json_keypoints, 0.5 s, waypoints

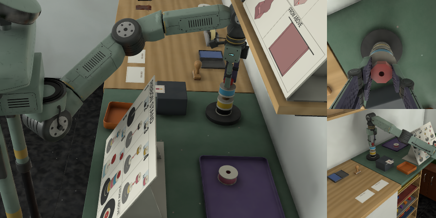R 842 121 157, 0 0 -100, -52 -85 0, 32. Base. Camera 339 -1027 910, 19 79 -59, 98 -19 5
{"arm": {"points": [842.1, 121.2, 276.6, 856.0, 143.2, 156.7, 828.9, 98.8, 156.6]}, "base": [0.0, 0.0, 0.000]}

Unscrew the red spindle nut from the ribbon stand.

{"arm": {"points": [842.1, 121.0, 275.2, 859.4, 148.7, 155.2, 825.4, 93.1, 155.2]}}
